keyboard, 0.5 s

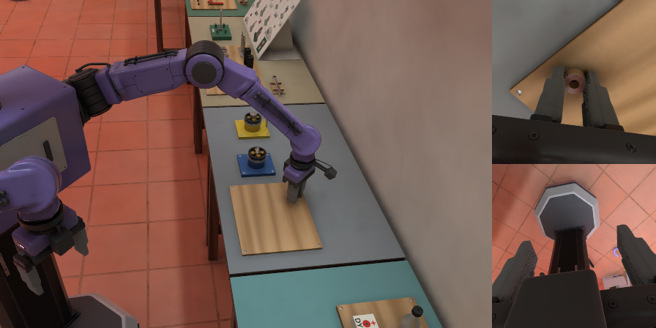R -294 712 508, 0 100 0, -53 0 -85, 94. L 210 941 956, 0 100 0, -63 0 -77, 24. Camera 956, 5 65 75, 100 -7 0

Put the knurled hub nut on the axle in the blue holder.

L> a3 r26 w4 q1 x10
